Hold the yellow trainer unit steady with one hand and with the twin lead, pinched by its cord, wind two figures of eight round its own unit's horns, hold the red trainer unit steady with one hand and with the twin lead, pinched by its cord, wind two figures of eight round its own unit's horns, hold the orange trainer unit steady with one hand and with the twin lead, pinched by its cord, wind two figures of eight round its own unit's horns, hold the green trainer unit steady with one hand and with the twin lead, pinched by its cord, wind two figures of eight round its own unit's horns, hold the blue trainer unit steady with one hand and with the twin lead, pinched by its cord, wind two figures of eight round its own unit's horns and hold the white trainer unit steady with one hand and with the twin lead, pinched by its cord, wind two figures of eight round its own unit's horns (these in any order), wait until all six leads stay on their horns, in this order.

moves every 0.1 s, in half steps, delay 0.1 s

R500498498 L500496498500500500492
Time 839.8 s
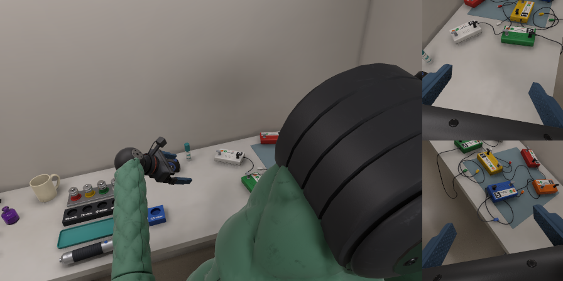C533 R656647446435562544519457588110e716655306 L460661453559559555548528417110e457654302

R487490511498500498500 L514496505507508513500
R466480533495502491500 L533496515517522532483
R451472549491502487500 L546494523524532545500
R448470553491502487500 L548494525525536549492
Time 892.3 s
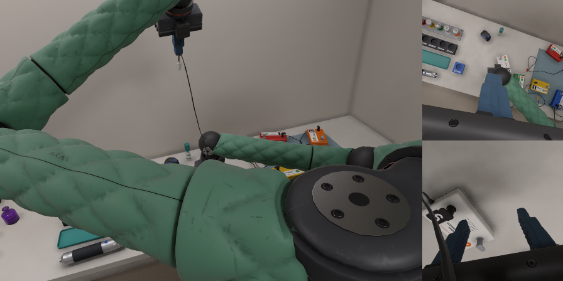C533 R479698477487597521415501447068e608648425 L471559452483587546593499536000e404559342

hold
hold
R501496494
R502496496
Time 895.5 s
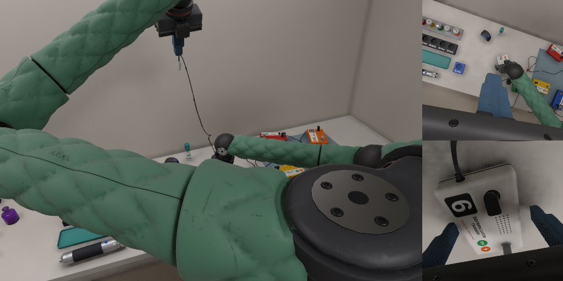C533 R488710494479595521430500428102e615648428 L471559453483587546593499536000e404559341

R504496498500500502466
L504496498
hold
hold
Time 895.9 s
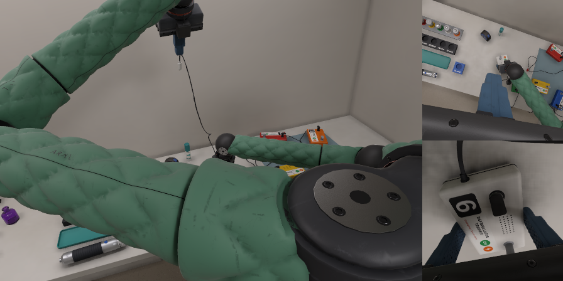C533 R488710494478595521430500428080e615648428 L472559453483587546593499536000e404559341

hold
hold
hold
hold
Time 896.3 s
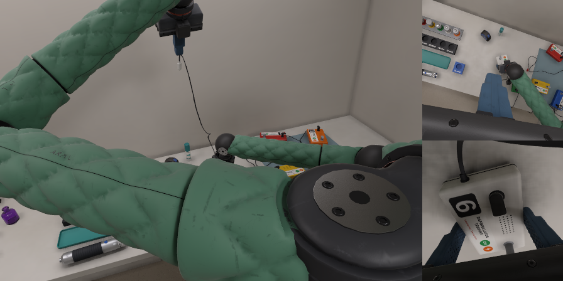C533 R488710494478595521430500428079e615648428 L471559453483587546593499536000e404559341

R497474488500504500500e483486504 L503496494
R491454471500510500500 L499496492
R479456446500520498500 L492492483
R472480423500530498500 L488490477500500502500
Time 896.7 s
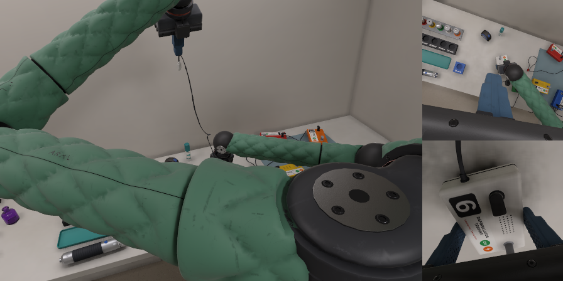C533 R486705490479595522427500432079e616647428 L471559452483587546593499536000e404559341

R465492412500534500500 L485490474
R465496414500534502500 L486492476498500502500
R469510426500530500500 L490492481
R478522443500524500500 L495492485
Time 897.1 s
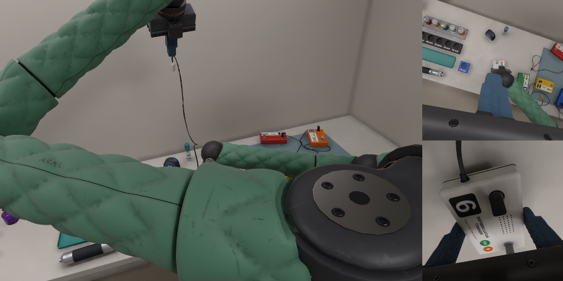C533 R479704473485595527413500451079e610652422 L467558447482587545593501536000e402559336

R490528465500514500500 L499494492
R499522488502506502523e481502490
R502512498
R502502498500500500500
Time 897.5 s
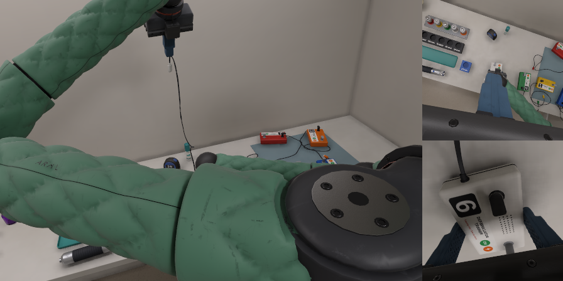C533 R476710467488595528408500460079e606656417 L466558446482588545593501536000e401559334

hold
R502488498
R502450498
R504414500498500502486 L504496498
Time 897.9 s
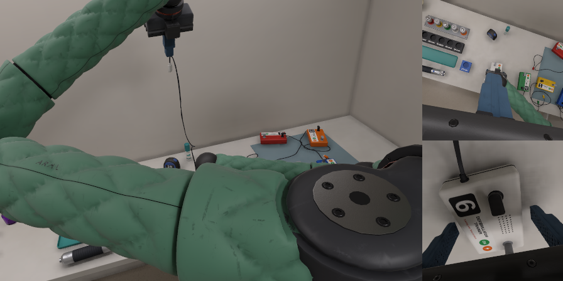C533 R476709467488595528408500460102e605656417 L466558446482588545593501536000e401559334

R510414501493504509500
R516436504486510517469
R520466502482514522500e522514498
R522480504479516526481e527520493
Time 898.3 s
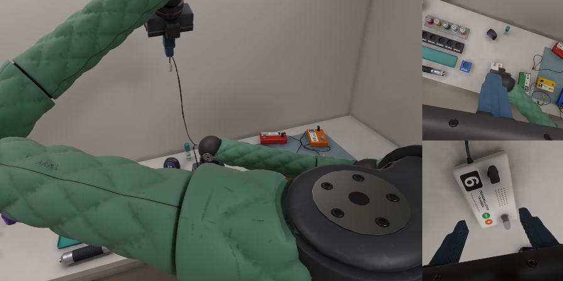C533 R477695467483596524407493463073e609655419 L466558446482588545593501536000e401559334

R523492506477516526500
R520490504477514526484
R522490504475514526500
R522490504475514526483
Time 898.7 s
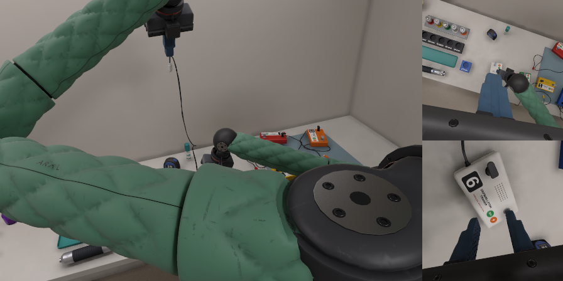C533 R481692469467594512407470476037e617661417 L466558446482588545593501536000e401559334

R524490504473516523500
R523490506473516523487
R523490506472514521500
R521490506472514521495
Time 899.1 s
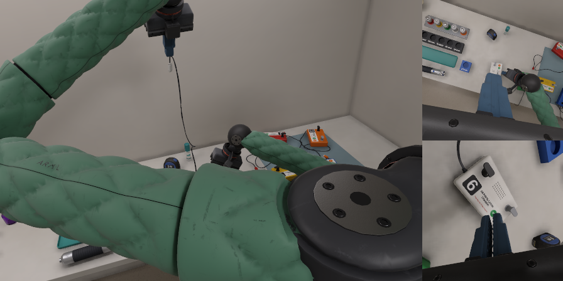C533 R486690470450586497414450497004e622667411 L466558446482588545593501536000e401559334

R516490502472516517500
R510490499471518511500
R504490498469520507500
R504490498469522505500
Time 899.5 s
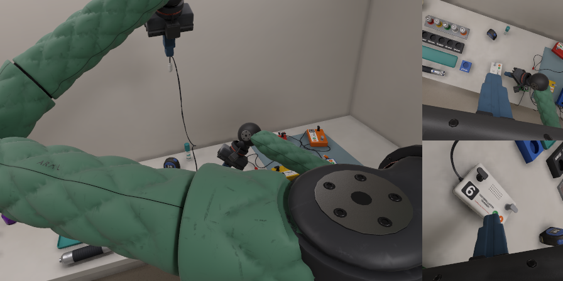C533 R489689471440579486421442518000e624671406 L466558446482588545593501536000e401559334

R504490498469522505500
R504490498470520503500
R504490498470520503500
R504490498468520503500
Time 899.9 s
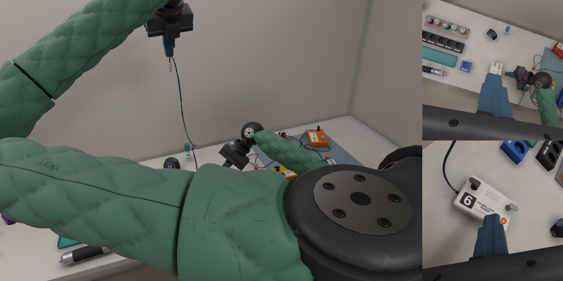C533 R489687471435573479427447543000e621673403 L466558446482588545593501536000e401559334

R502492498468518501500
R502490498466518501500e476492502
R504492500466518501500
R506492501466518501500
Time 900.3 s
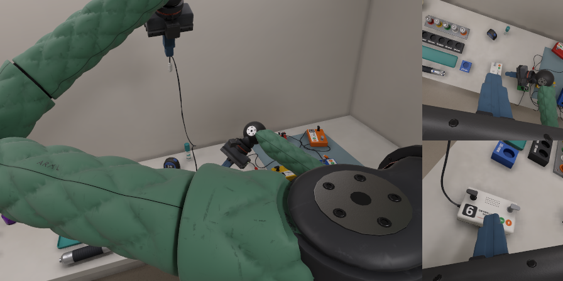C533 R489686471431567472434457562000e618674400 L466558446482588545593501536000e401559334

R504492498466516499500
R504492498468516499500
R504490500466516499500
R504490500466514499500
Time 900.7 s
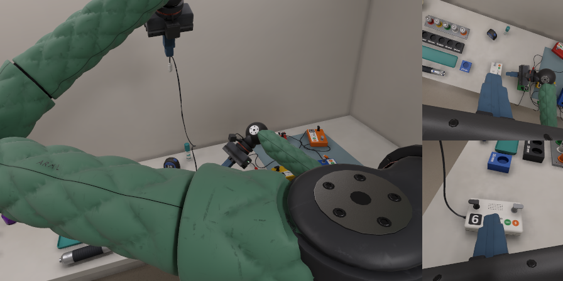C533 R490685471427559465443475578000e615675398 L466558446482588545593501536000e401559334

R504490500466514497500
R504492500468514497500
R504494500480508498500
R504496498
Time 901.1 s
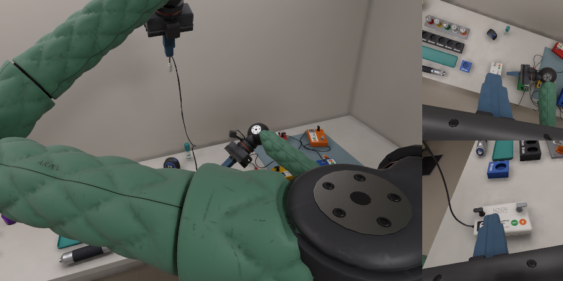C533 R490684472424550459452499588000e611675396 L466558446482588545593501536000e401559334

hold
hold
hold
hold
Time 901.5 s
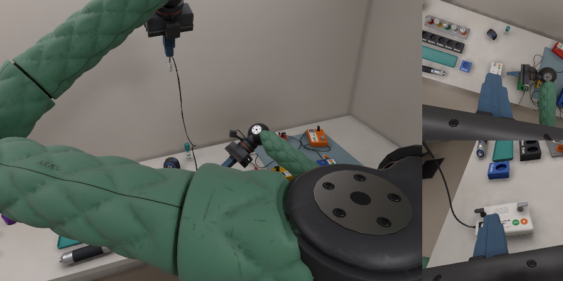C533 R490684471424550458452500588000e611675396 L466558446482588545593501536000e401559334

hold
R504498500
hold
R504496498
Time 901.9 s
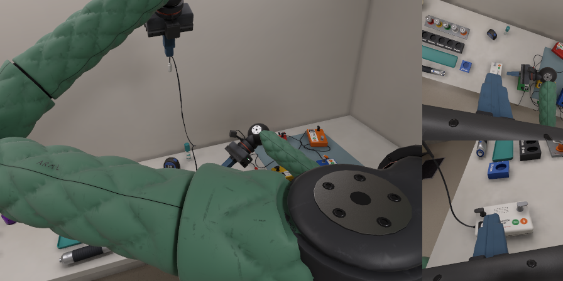C533 R491684472424550458452500588000e611675396 L466558446482588545593501536000e401559334

hold
hold
hold
hold
